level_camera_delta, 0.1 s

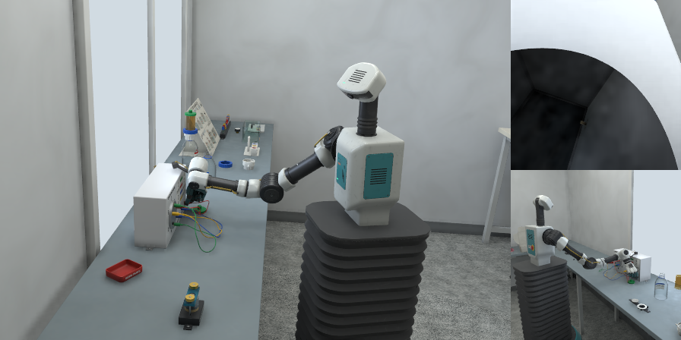R -243 866 2057, -27 95 -12, 19 18 97, 9, tips 17 30 106, 18 64 108, 6 44 72, -10 41 64, -22 40 57. Base. Camera 896, 2 32 95, 100 -5 0

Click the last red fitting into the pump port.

R500500500500500500499t500500500i500500500m500500501r500500502l501500502 B500500500
